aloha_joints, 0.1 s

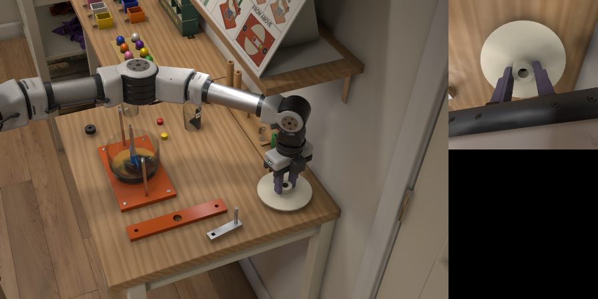R joints -8 86 89 52 94 88 36, 886 -206 28, 0 0 -100, 98 18 0, 32. Torso joints 665. Base. Camera 344 -1037 1028, 30 68 -67, 92 -40 2
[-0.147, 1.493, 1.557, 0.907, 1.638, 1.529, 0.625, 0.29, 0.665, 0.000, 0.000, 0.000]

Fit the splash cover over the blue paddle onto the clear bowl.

[-0.214, 1.510, 1.552, 1.034, 1.631, 1.551, 0.565, 0.00, 0.665, 0.000, 0.000, 0.000]
